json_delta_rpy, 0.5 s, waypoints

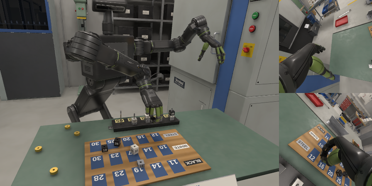R 454 -71 104, 2 0 -100, 95 -30 2, 19, tips 15 29 124, 24 63 125, 6 63 125, -10 42 56, -22 42 51. L 501 329 337, 0 0 -100, -100 0 0, 96, tips 15 12 123, 21 -106 124, 4 -106 125, -13 -107 122, -28 -104 102. Base. Camera 880 -625 480, -65 68 -34, 72 69 3

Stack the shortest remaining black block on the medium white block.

{"right": {"position": {"x": -113.3, "y": 3.6, "z": 8.6}, "rotation": {"roll": -0.1, "pitch": 0.2, "yaw": -11.2}, "grip": 0.04, "thumb": {"thumb_x": 1.9, "thumb_y": 17.8, "thumb_z": -5.7}, "index": {"index_x": -1.1, "index_y": -7.9, "index_z": -2.1}, "middle": {"middle_x": -0.3, "middle_y": -8.8, "middle_z": -3.4}, "ring": {"ring_x": 0.1, "ring_y": 1.9, "ring_z": -0.7}, "little": {"little_x": 0.4, "little_y": 0.0, "little_z": -0.2}}, "left": {"position": {"x": -0.4, "y": 0.2, "z": -1.0}, "rotation": {"roll": 0.0, "pitch": 0.1, "yaw": 0.0}}, "base": {"forward": 0.1, "left": 0.0, "turn_left": 0.0}}
